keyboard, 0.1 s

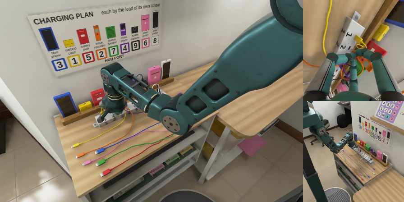R -182 523 528, -37 80 48, -42 -60 67, 3, tips 0 -1 145, 12 7 152, -13 8 152. Base. Camera 592, 1 67 74, 100 -1 0

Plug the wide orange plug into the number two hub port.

> a1 z17
